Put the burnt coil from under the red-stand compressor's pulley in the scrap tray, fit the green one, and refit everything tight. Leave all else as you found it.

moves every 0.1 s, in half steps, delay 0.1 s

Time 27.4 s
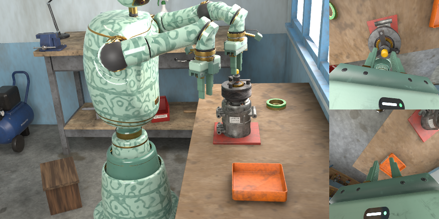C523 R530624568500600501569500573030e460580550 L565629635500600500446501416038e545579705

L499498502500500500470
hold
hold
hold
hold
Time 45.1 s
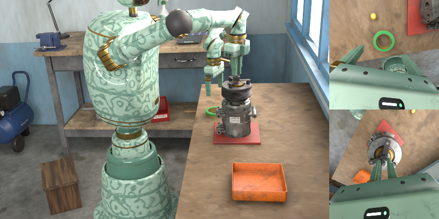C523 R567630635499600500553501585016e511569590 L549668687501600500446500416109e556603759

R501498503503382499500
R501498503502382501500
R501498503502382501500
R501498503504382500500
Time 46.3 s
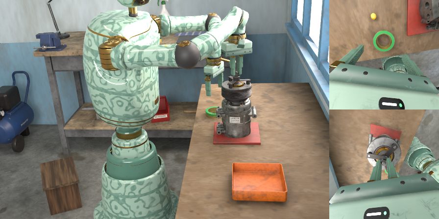C523 R566630635500600500412500453016e516595587 L549668687501600500445500416109e555603759

R503498499501384498500e504518505
R503498499501382498500e499502497
R503498499503382499500e499500497
R503498499503384499500e502500501
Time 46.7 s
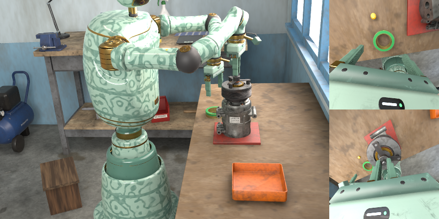C523 R566630635500600500479500402016e517597587 L549668687501600500445500416109e556603759

R503498499503382499500e500502500
R503498499501382498500e500502500
R503498499501390498500e500504500
R503500499502432501500
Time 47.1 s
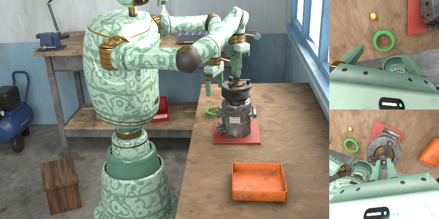C523 R566630635500600500560500420016e517597587 L549668687501600500446500416109e555603759

R502500501500474500500
hold
hold
R502500501501506498516
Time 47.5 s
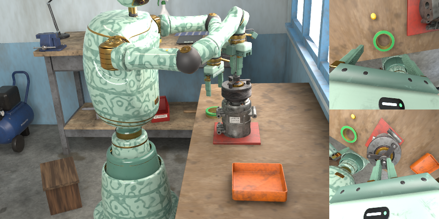C523 R566630635499600500568500427016e517598588 L549668687501600500446500416109e555603759

R502500501501520498500
R502500501500558500500
R498498499500594500500
R498498499498610499500
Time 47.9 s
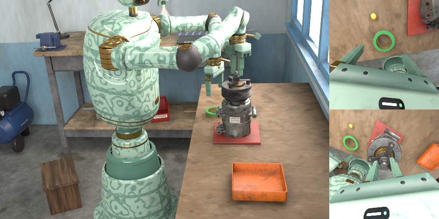C523 R567630635500600500532501405032e516594587 L549668687501600500446500416109e555603759

R498498499498612499500
R500498500498614499500
R500498500498614499500
R497498501498612499500
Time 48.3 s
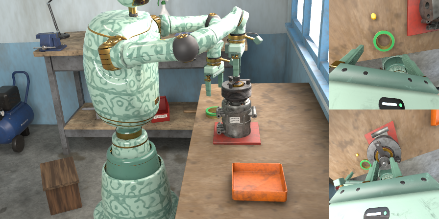C523 R567630635500600500449500414032e514584586 L549668687501600500446500416109e555603759

R497498501500612500500
R498498499500614500500
R500498500498612499500
R499498502498612499500
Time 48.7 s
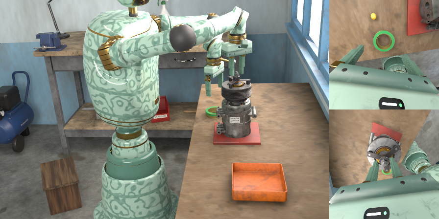C523 R567629635500600500402500482032e512576587 L549668687501600500446500416109e555603759

R497498501498614499500
R497498501498614499500
R498500499498612499500
R500500500498612499500
